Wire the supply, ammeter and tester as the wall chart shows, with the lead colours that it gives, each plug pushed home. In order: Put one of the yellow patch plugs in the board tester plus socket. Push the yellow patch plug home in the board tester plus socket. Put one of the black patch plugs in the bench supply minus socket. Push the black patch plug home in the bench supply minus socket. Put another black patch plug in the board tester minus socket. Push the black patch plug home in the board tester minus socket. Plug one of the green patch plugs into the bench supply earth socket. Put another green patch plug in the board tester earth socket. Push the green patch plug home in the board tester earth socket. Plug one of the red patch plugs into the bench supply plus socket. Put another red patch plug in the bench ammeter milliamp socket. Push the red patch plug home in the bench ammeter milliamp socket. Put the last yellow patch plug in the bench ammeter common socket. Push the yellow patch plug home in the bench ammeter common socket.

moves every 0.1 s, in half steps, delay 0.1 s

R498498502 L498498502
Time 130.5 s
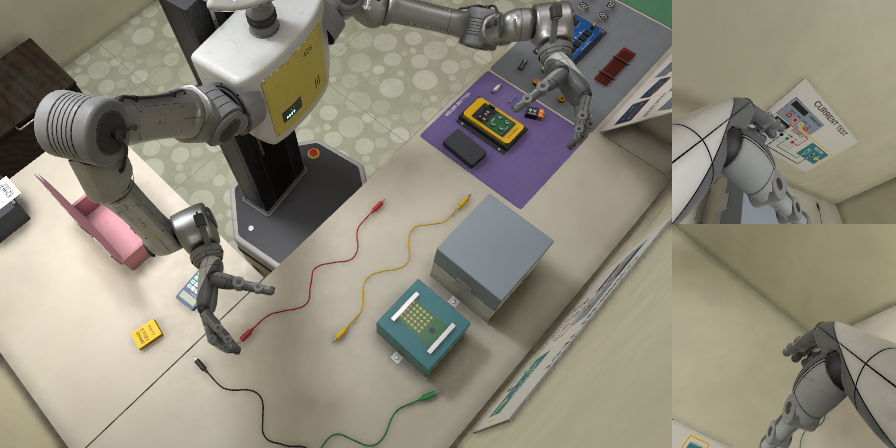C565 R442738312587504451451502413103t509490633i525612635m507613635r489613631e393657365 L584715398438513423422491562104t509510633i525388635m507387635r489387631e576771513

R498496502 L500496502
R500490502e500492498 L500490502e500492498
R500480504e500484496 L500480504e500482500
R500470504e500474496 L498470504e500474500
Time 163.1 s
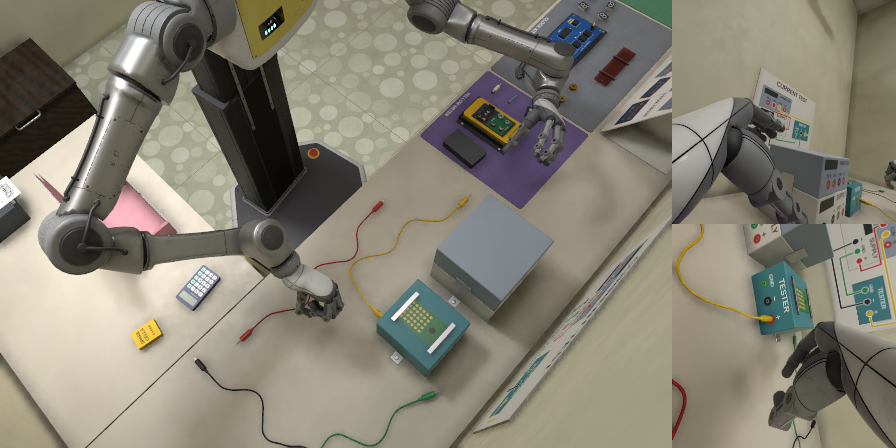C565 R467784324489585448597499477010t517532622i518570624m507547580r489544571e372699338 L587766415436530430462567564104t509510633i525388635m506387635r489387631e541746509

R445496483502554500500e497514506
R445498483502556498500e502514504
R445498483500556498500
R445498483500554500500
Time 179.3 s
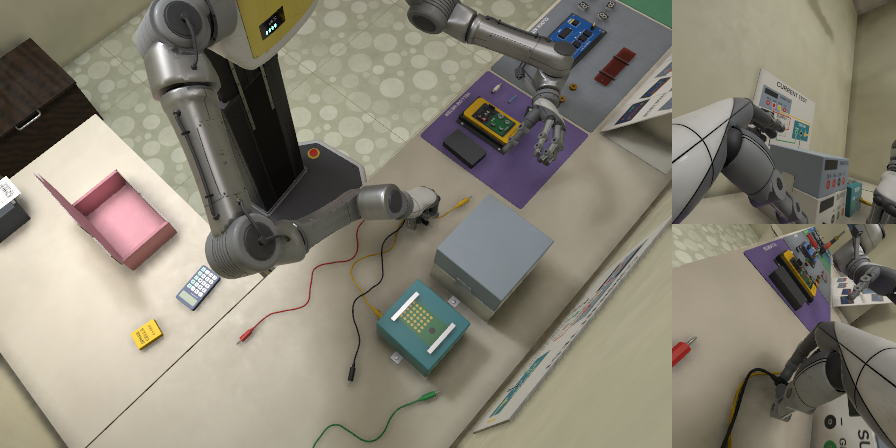C565 R530802389517597483573500568000t518540622i519563623m507549567r489547560e442709336 L587766415436530430462567563104t509510633i525388635m506387635r489387631e541746509

R496524504t501504498i501496498r500501500
Rt500499500i500501500m500500499r500501499
hold
Rt500499500i500501500
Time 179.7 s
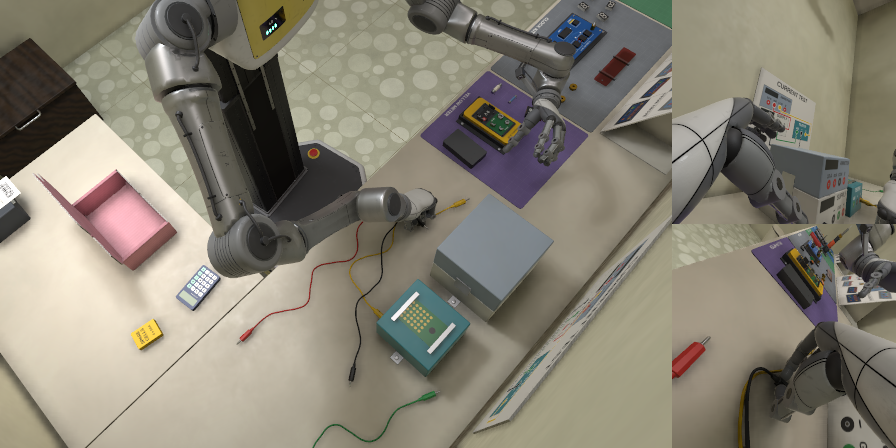C565 R529806390515597483573500568001t518539622i519564624m507549567r489547559e442712338 L587766415436530430462567564104t509510633i525388635m506387635r489387631e541746509

Rt500499500i500501500
Rt499497500i499503500
Rt499493500i499506500m500499504r500498503
Rm500498508r500497507
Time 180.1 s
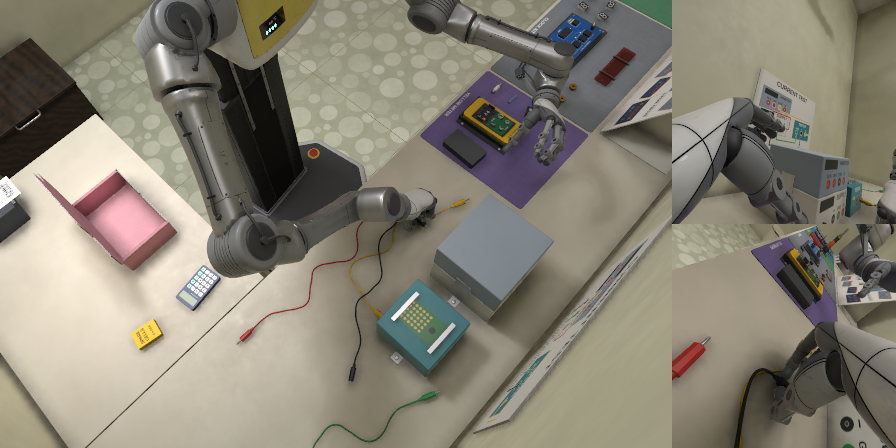C565 R529806390515597483573500568005t517537622i518567624m507549567r489547559e442712338 L587766415436530430462567564104t509510633i525388635m506387635r489387631e541746509

Ri500502500m500499509r500497508
Rt500499500m500499508r500498507
Ri500499500m500500505r500499505
Rm500500503r500500503
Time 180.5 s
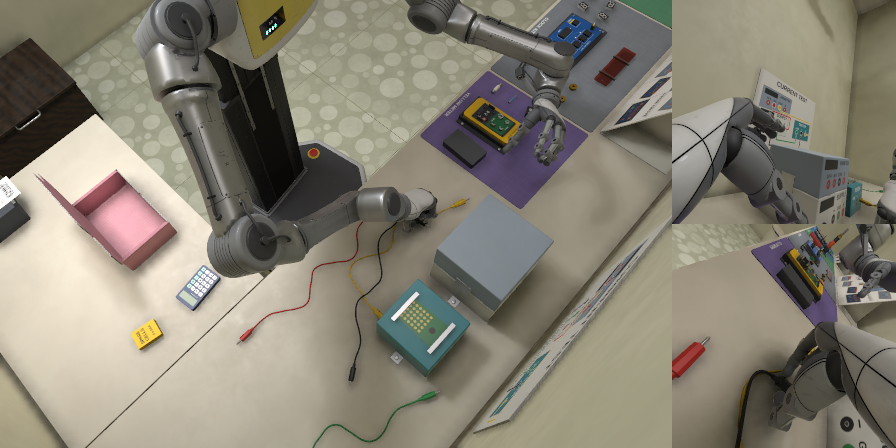C565 R529806390515597483573500568010t517532622i518570624m507547577r489543569e442712338 L587766415436530430462567564104t509510633i525388635m506387635r489387631e541746509

Rm500500502
Rr500500501
R498494502
R498472500
R498446500e512454481
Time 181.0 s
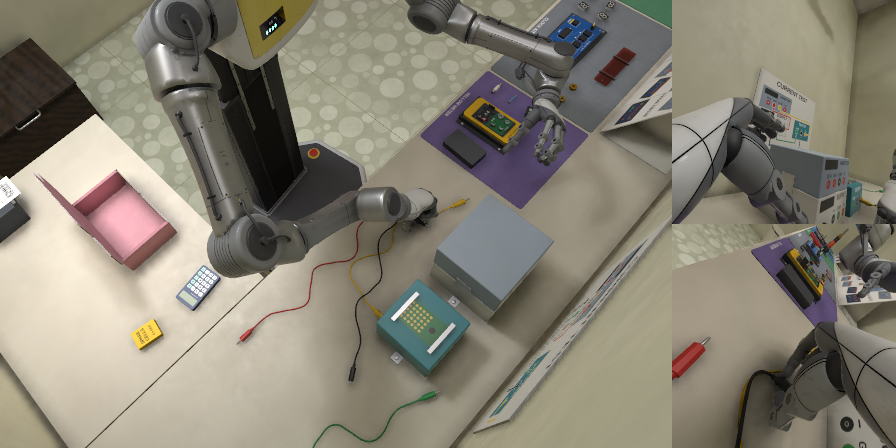C565 R529806390515597483573500568010t517532622i518570624m507547580r489543571e442712338 L587766415436530430462567564104t509510633i525388635m506387635r489387631e541746509

R500432500
R500436500
R498460502
R498482502
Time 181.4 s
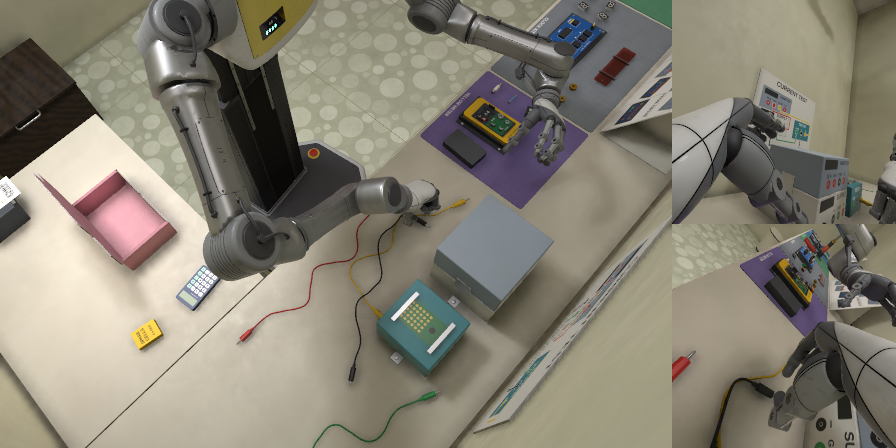C565 R529794390516597483573500568010t517532622i518570624m507547580r489543571e443702334 L587766415436530430462567563104t509510633i525388635m506387635r489387631e541746509

hold
hold
hold
R498498502491492489500
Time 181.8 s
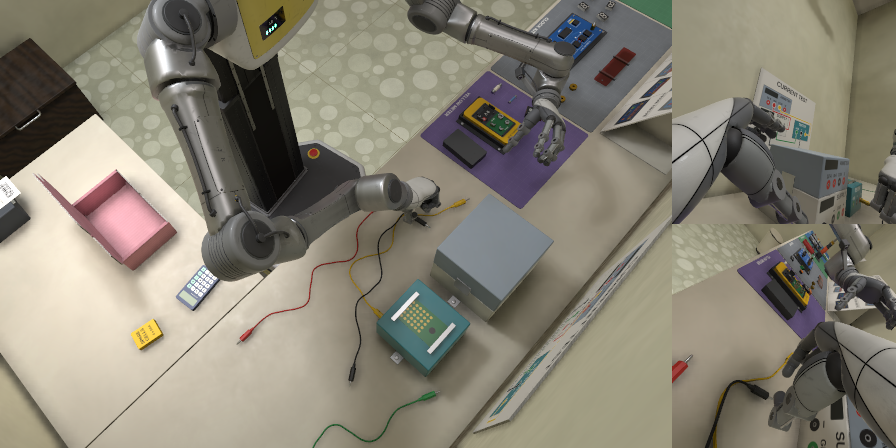C565 R529792390515597483573500568010t517532622i518570624m507547580r489543571e443700333 L587766415436530430462567564104t509510633i525388635m506387635r489387631e541746509

R498498504484486478500
R496500504482484474500
R496498504484484476500
R498500504487488485500
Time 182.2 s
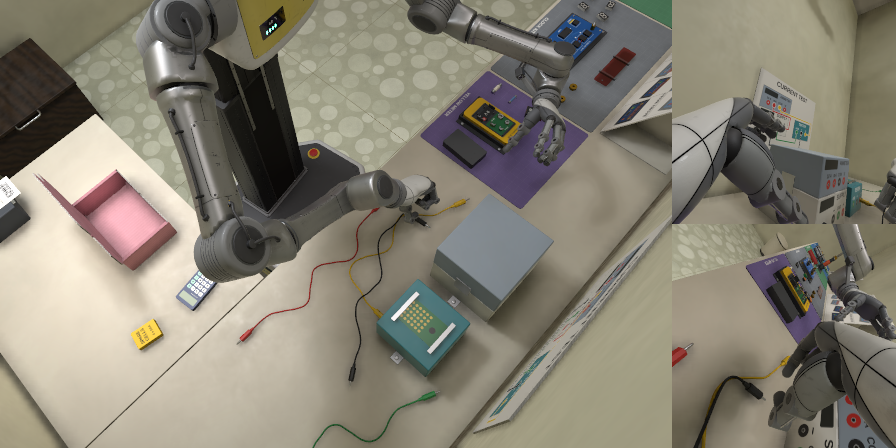C565 R529792390530592476566498575010t517532622i518570624m507547580r489543571e438706334 L587766415436530430462567564104t509510633i525388635m506387635r489387631e541746509

R498500502493494491500
hold
hold
hold
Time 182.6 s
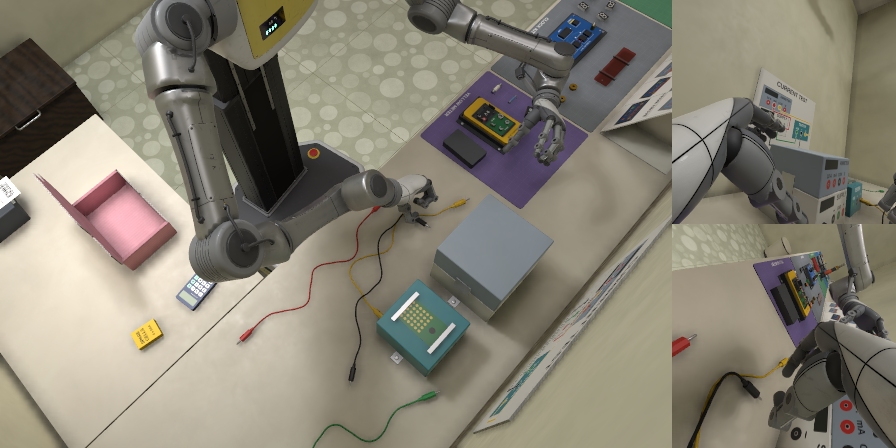C565 R530792390536589473563498578010t517532622i518570624m507547580r489543571e435709335 L587766415436530430462567564104t509510633i525388635m506387635r489387631e541746509

R498534502500500498500
R500566504
R498568504
R500548502
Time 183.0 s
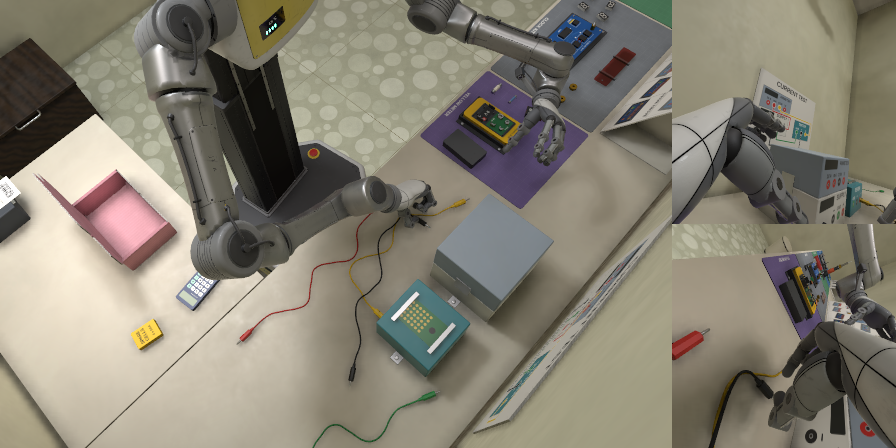C565 R530800391537589473563497578010t517532622i518570624m507547580r489543571e434715337 L587766415436530430462567564104t509510633i525388635m506387635r489387631e541746509

R498534502
R498528502
R498516502
hold
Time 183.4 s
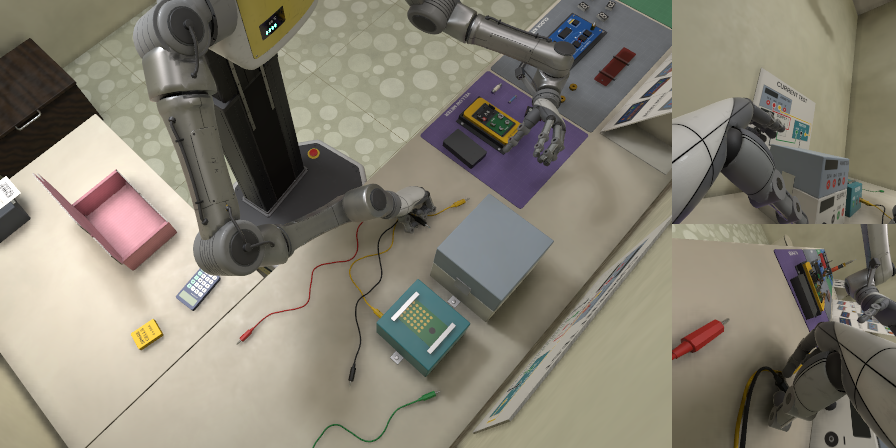C565 R530807391537589473563497578010t517532622i518569623m507547580r489543571e432722341 L587766415436530430462567564104t509510633i525388635m506387635r489387631e541746509

Rt500503501i500498501
Rt500504501i500496501
hold
Rt501505500i501495500
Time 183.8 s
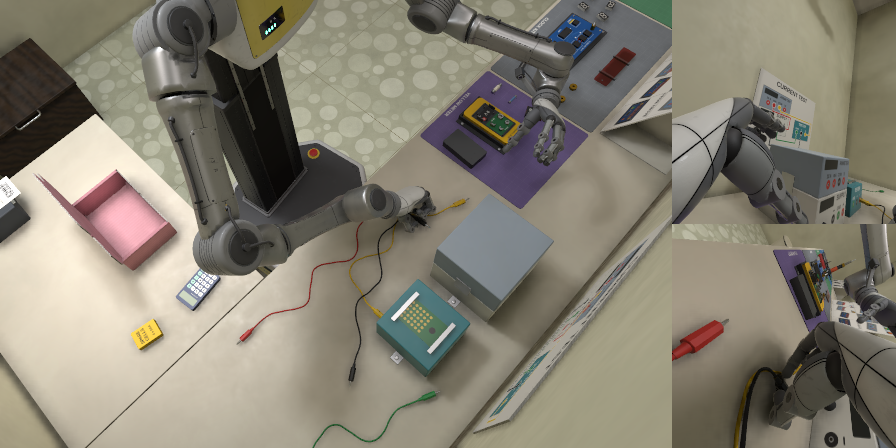C565 R530806391538589474563496578007t517534622i518568624m507547580r489543571e432722341 L587766415436530430462567563104t509510633i525388635m506387635r489387631e541746509

Rt501506500i500500499
Ri500501500
Rt501505500
Rt501504500
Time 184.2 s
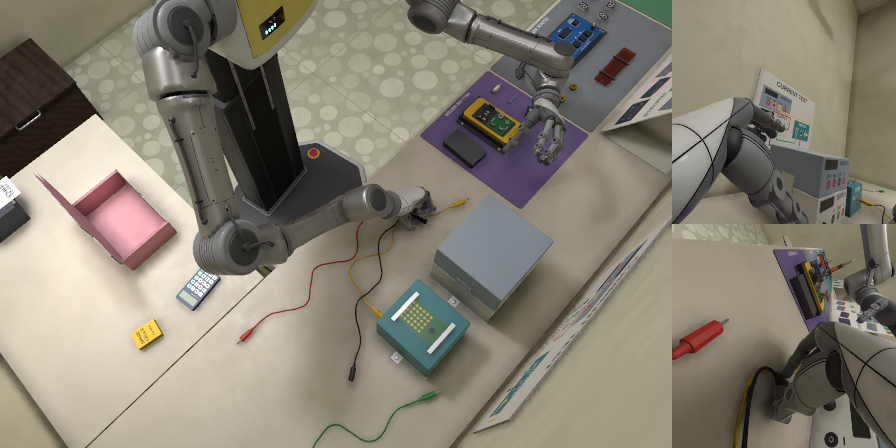C565 R530807391538589474563496578002t518539622i518569623m507547580r489543571e432722341 L587766415436530430462567563104t509510633i525388635m506387635r489387631e541746509

Rt501504500
Rt501504500
Rt500501500
Rt500508497i501492497m500500499r500500499
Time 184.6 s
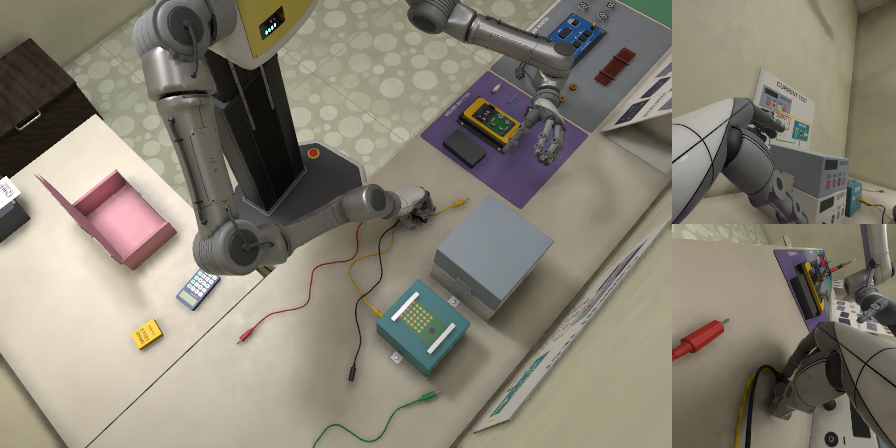C565 R530807391538589474563496578000t518542622i518569623m507547580r489543571e432722341 L587766415436530430462567564104t509510633i525388635m506387635r489387631e541746509

Rt501516493i503483492m500500497r500500497
Rt503523489i505476488m500500496
Rt502521489r500500497
Rt502521489m500500497r500500497
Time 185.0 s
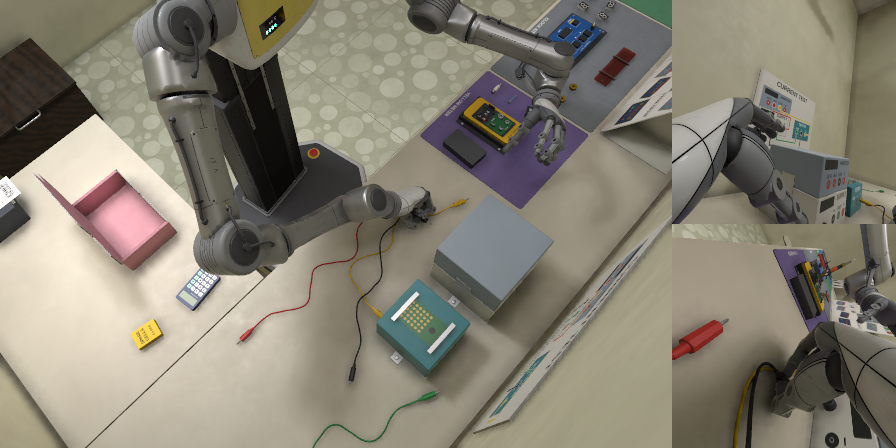C565 R530807391538589474563496578000t519544621i518568622m507547577r489543568e432722342 L587766415436530430462567563104t509510633i525388635m506387635r489387631e541746509

Rt502521489m500500497r500500497
Rt502521489m500500497r500501497
Rt502522489m500500497r500501497
Rt502522489m500500497r500501497
Rt502521489m500500497r500501497
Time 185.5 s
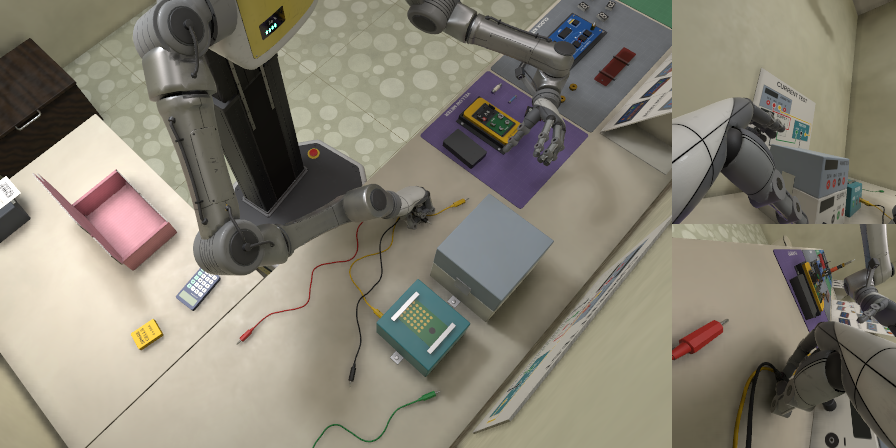C565 R530807391538589474563496578000t519544621i518568623m507547572r489544564e432722342 L587766415436530430462567563104t509510633i525388635m506387635r489387631e541746509

R496498500t502522489m500500497
R498478500500500500500t502522489m500501498r500501498
R503450494498502500500t503522489r500502499
R509424489498508500500t502520490i504479489m500502499e527440470
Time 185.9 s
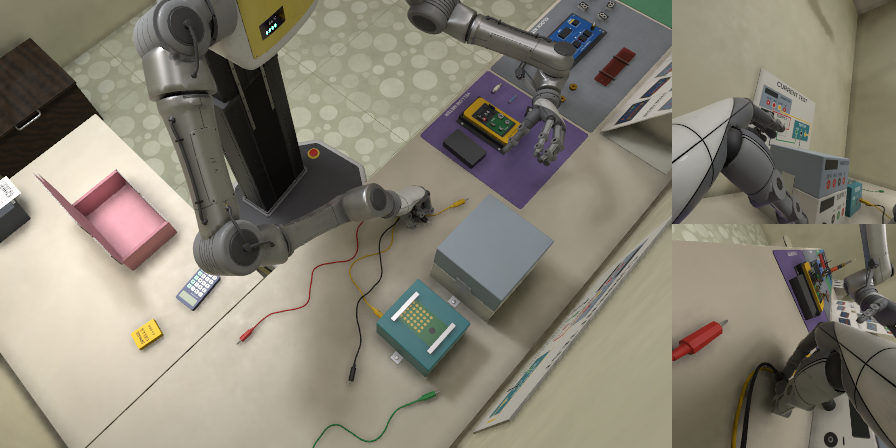C565 R530805391537589474563496577000t519544622i518567623m507547569r489545561e432721341 L587766415436530430462567564104t509510633i525388635m506387635r489387631e541746509

R520438476498510502500t502517492i504482491m500501499e530442475
R534482461498510504500t501514494i502484493
R539516453498508504500t501513494i499486493
R536524461498506502500t501510496i499488495
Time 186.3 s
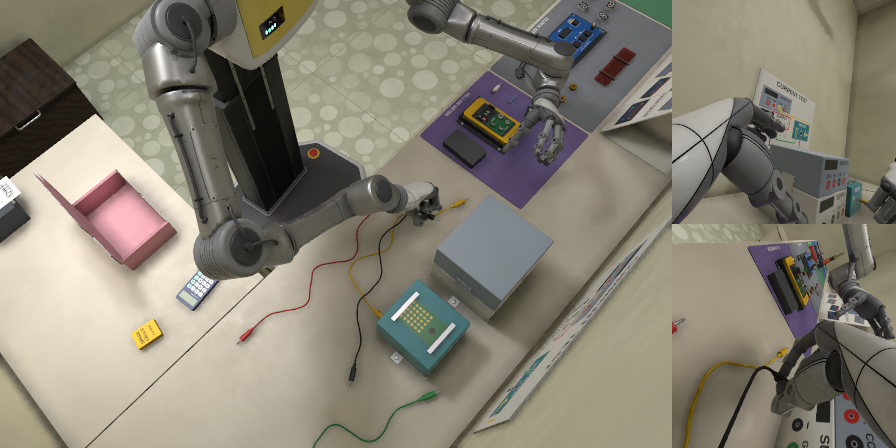C565 R534795386535589470568498574000t519545621i521567624m507549568r489547560e437712336 L587766415436530430462567563104t509510633i525388635m506387635r489387631e541746509

R525518474t501513494i501485493
R513510485498502500500t501516493i502483492
R505504494t501515493i503484492
Rt500510495i502489495r500500499
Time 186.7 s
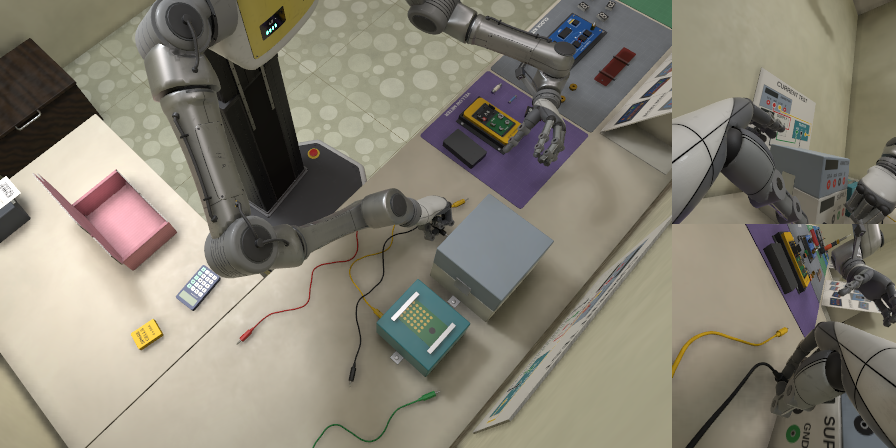C565 R540800379533589469570500572000t519544622i518567623m507549568r489547560e441713338 L587766415436530430462567564104t509510633i525388635m506387635r489387631e541746509

Rt500510495
Rt500510495
Rt500510495
Rt500510495r500500501
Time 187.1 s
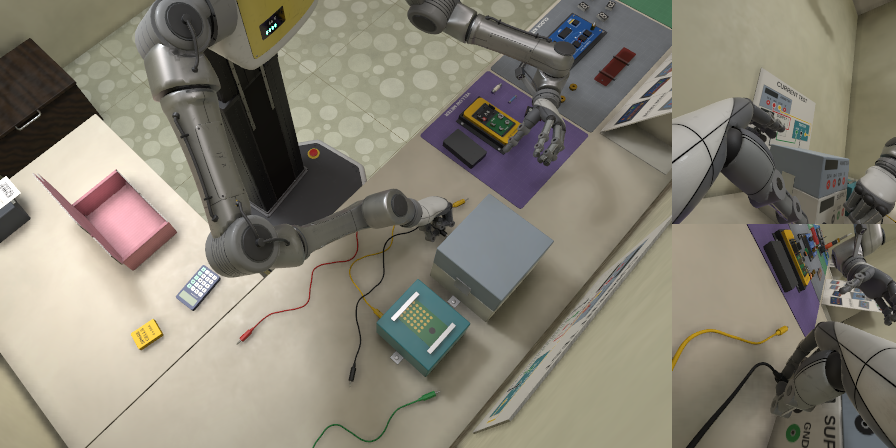C565 R541800379533589468570500571000t519544622i518567623m507549568r489547559e441713338 L587766415436530430462567564104t509510633i525388635m506387635r489387631e541746509

Rt500510496
R500498498500502500500t500510496
R501498492498506498500t500510496
R503498488498508498500t499510496
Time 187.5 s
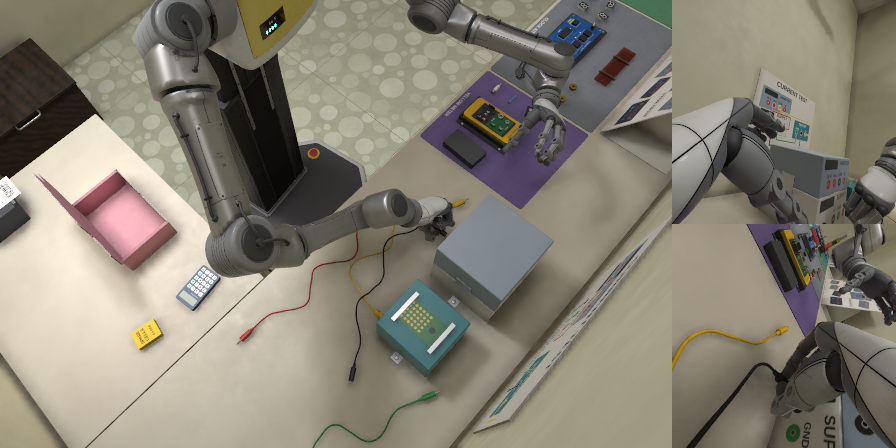C565 R541800379533589468570500571000t519543622i518567623m507549568r489547560e441713338 L587766415436530430462567564104t509510633i525388635m506387635r489387631e541746509

R501500486498508498500t499510496
R503498486498506498500t499510496
R505498490498502498500t499510495
R507498493t499510495
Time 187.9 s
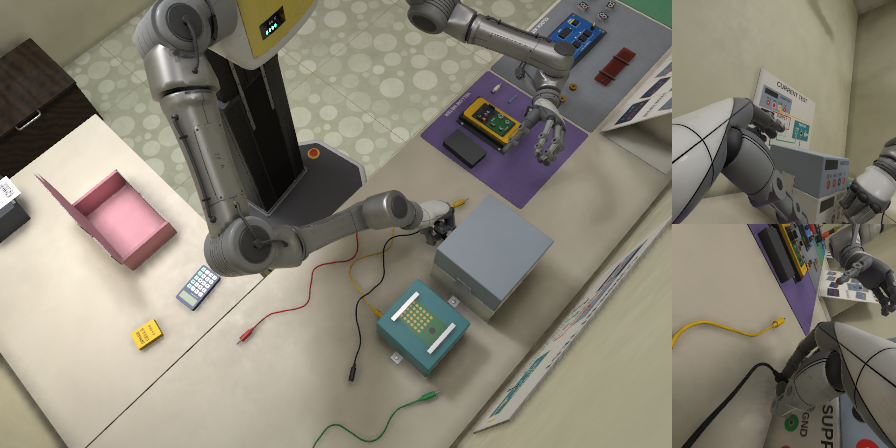C565 R542800376532588465574500567000t519543622i518567623m507549568r489547560e439715339 L587766415436530430462567564104t509510633i525388635m506387635r489387631e541746509

R509500493t499510495
R507500493t498510496
R507498493t498510496
R505496492t499513495i503487494
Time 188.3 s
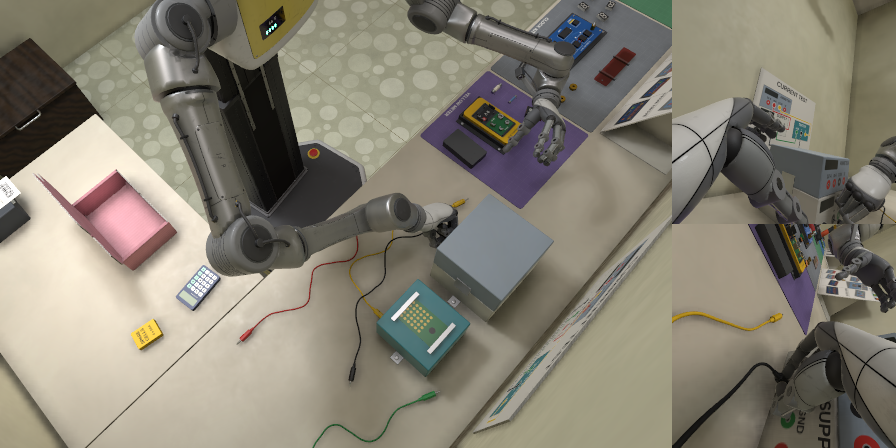C565 R543800374533588465574499567000t519543621i518567623m507549568r489547560e440715339 L587766415436530430462567564104t509510633i525388635m506387635r489387631e541746509

Rt499516493i503485493
Rt499518492i503483491
Rt500520491i503481490
Rt500522489i504478488
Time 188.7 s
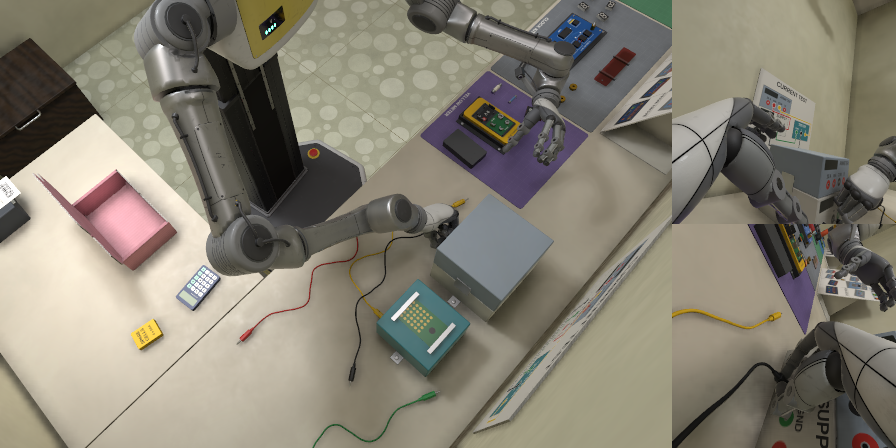C565 R544800374533588465574499568000t519543622i519566623m507549568r489547560e441714339 L587766415436530430462567564104t509510633i525388635m506387635r489387631e541746509

R504498498t500523488
R504498498t500524488i500479488
R503498492t500524487i505478487
Rt500524487
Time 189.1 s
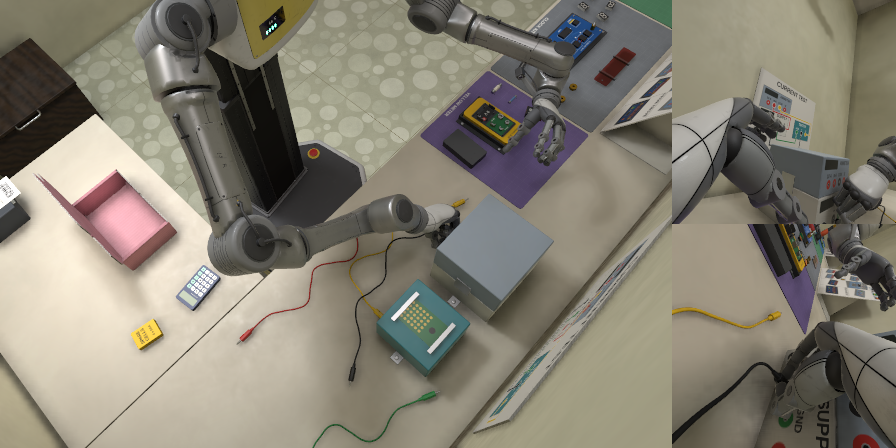C565 R544800374533588465574499568000t518543622i519566623m507549568r489547560e441714339 L587766415436530430462567563104t509510633i525388635m506387635r489387631e541746509

Rt500524487
R503498494t500524487
Rt500524487
Rt500524487
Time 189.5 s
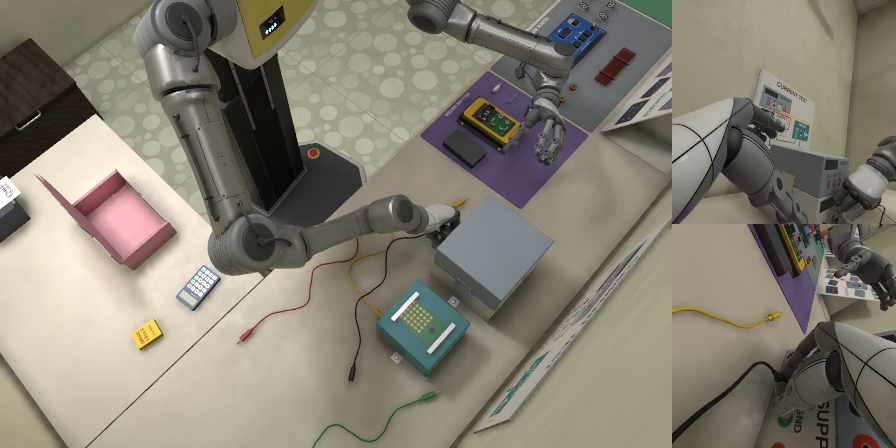C565 R545800374533588465574499568000t518543622i518566623m507549568r489547560e441714339 L587766415436530429462567563104t509510633i525388635m506387635r489387631e541746509

R500498496t500524487
R500498500500500500500t499521490i504481490
R500498502t500509496i502492496
Rt500499500i499500500
Ri499501500
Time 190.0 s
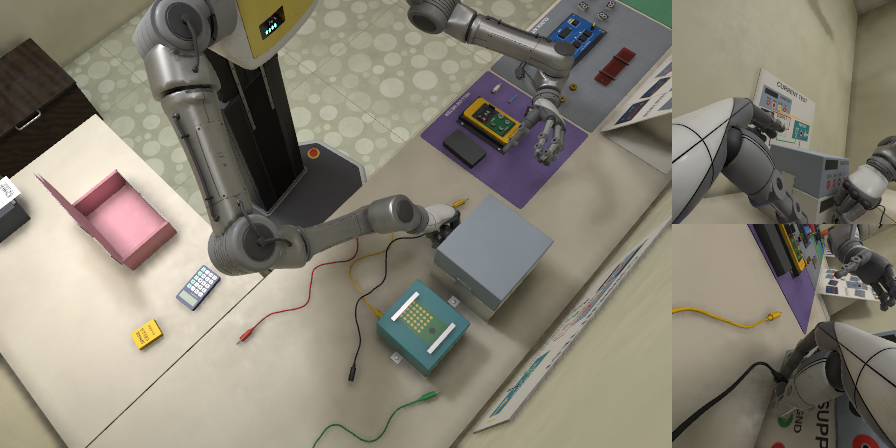C565 R545800374533588465574499568000t518543622i520566623m507549568r489547560e441714339 L587766415436530430462567564104t509510633i525388635m506387635r489387631e541746509

Rt500499500i499501500
Ri500501500
Rt500498500i500503500
Rt499496500i499504500
